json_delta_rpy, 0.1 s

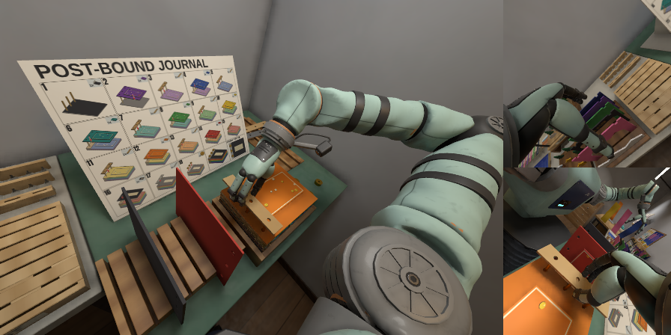R 341 -251 124, -8 14 -99, -5 99 14, 23, tips 14 23 104, 18 58 105, 3 58 105. L 431 270 233, 0 0 -100, -100 0 0, 81, tips 13 10 103, 18 -89 104, 3 -90 105. Base. Head -44 32. Camera 221 -63 413, 42 -59 -69, -66 -72 22

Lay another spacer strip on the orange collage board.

{"right": {"position": {"x": 0.2, "y": 0.4, "z": -1.5}, "grip": 0.10}}
